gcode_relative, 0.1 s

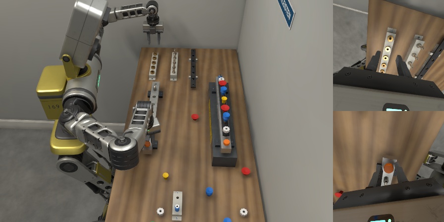R 301 -165 68, 0 0 -100, -96 -28 0, 34. L 351 524 131, 0 0 -100, 99 -12 0, 44. Base. Camera 354 -1013 1113, 3 70 -71, 100 -5 -2

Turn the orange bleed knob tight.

T1 G91 G1 X0.0 Y0.0 Z0.0 A0.0 B0.0 C11.9 S34.3
